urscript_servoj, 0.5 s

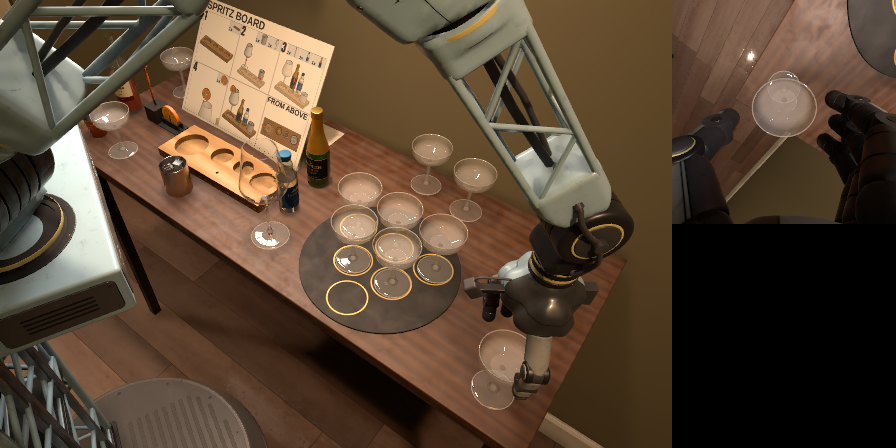R joints 40 45 12 100 -13 37 -78, 647 -350 147, 0 1 -100, 53 85 1, 110, tips 0 -67 176, 30 56 178, 0 66 178, -30 57 178. Torso joints 605. Base. Camera 223 -586 832, 32 61 -72, 89 -46 0
servoj([0.6925, 0.7845, 0.2069, 1.7426, -0.2346, 0.6433, -1.3671])
rq_move(71)
set_thumb([0.000, -0.067, 0.176])
set_index([0.030, 0.056, 0.178])
set_middle([0.000, 0.066, 0.178])
set_ring([-0.030, 0.057, 0.178])
set_torso([0.605])
set_base([0.000, 0.000, 0.0000])

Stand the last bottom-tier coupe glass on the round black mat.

servoj([0.6867, 0.8296, 0.1943, 1.7445, -0.2466, 0.5945, -1.3601])
set_middle([0.000, 0.065, 0.178])
set_ring([-0.030, 0.056, 0.178])
set_base([0.000, 0.000, 0.0002])
